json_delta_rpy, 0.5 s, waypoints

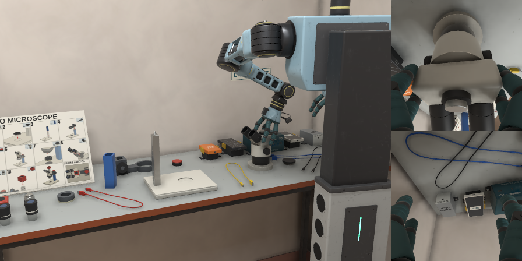R 472 -202 217, 42 0 -91, 0 100 0, 112, tips 19 -66 131, 19 66 131, -19 66 131, -19 -66 131. L 410 119 130, -2 42 -91, -100 -5 0, 97, tips 19 55 131, 19 -58 131, -19 -54 132, -19 62 132. Base. Camera -1212 694 607, 95 -17 -25, -18 -98 -1

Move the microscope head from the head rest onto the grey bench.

{"right": {"position": {"x": 0.0, "y": 0.8, "z": 0.3}, "rotation": {"roll": -0.1, "pitch": 0.0, "yaw": 0.0}, "thumb": {"thumb_x": 0.0, "thumb_y": 0.1, "thumb_z": 0.0}, "index": {"index_x": 0.0, "index_y": -0.2, "index_z": 0.1}, "middle": {"middle_x": 0.0, "middle_y": -0.1, "middle_z": 0.1}, "ring": {"ring_x": 0.0, "ring_y": 0.1, "ring_z": 0.0}}, "left": {"position": {"x": 25.3, "y": 45.0, "z": 68.6}, "rotation": {"roll": -0.4, "pitch": 0.0, "yaw": 1.5}, "grip": 0.73, "thumb": {"thumb_x": -0.4, "thumb_y": -33.5, "thumb_z": -1.0}, "index": {"index_x": 0.0, "index_y": 53.9, "index_z": -5.1}, "middle": {"middle_x": 0.0, "middle_y": 49.0, "middle_z": -5.3}, "ring": {"ring_x": 0.0, "ring_y": -52.0, "ring_z": 0.0}}, "base": {"forward": 0.1, "left": 0.1, "turn_left": 0.0}}
